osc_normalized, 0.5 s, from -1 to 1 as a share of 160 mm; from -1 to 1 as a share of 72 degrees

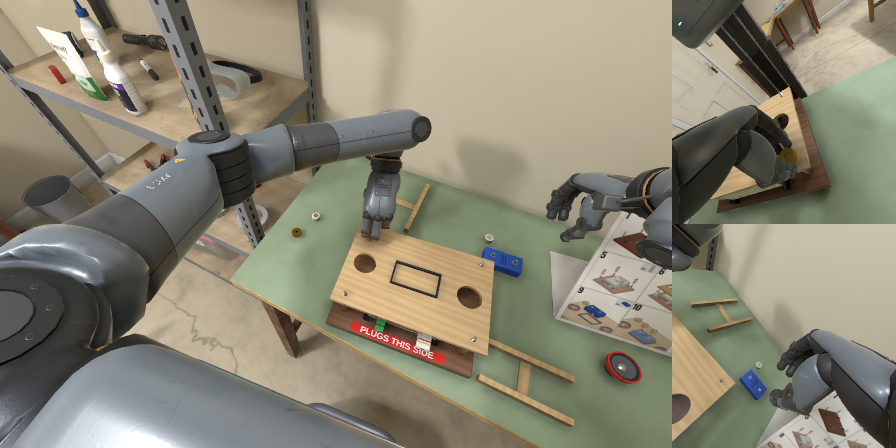R 543 -239 1082, -2 -1 -100, 98 22 -2, 30, tips 17 24 123, 26 70 124, 6 70 125, -13 40 67. L 537 89 932, 0 1 -100, 98 22 0, 21, tips 17 -28 124, 25 -66 125, 6 -66 125, -13 -42 57. Base. Camera 120 24 1494, 56 20 -80, 34 -94 0

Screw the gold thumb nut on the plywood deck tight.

[0.000, 0.000, 0.000, 0.000, 0.000, 0.000, 0.37, 0.000, 0.000, 0.000, 0.000, 0.000, 0.000, 0.000, 0.000, 0.000, 0.000, 0.000, 0.000, -0.004, 0.006, 0.008, 0.004, 0.000, 0.813, 0.37, -0.002, 0.035, 0.001, 0.002, -0.019, 0.001, 0.000, -0.024, 0.001, 0.001, 0.005, 0.050, 0.000, 0.000, 0.000]
